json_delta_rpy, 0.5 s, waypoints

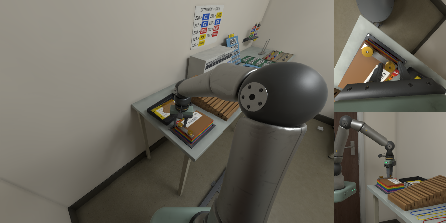R 478 79 78, 0 0 -100, 10 99 0, 41. Base. Head 0 42. Camera 16 150 588, 74 0 -67, 0 -100 0

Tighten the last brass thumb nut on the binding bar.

{"arm": {"position": {"x": 0.3, "y": -0.6, "z": 0.7}, "rotation": {"roll": 0.0, "pitch": 0.0, "yaw": -0.2}, "grip": 0.01}, "base": {"forward": 0.2, "left": -0.1, "turn_left": 0.0}}
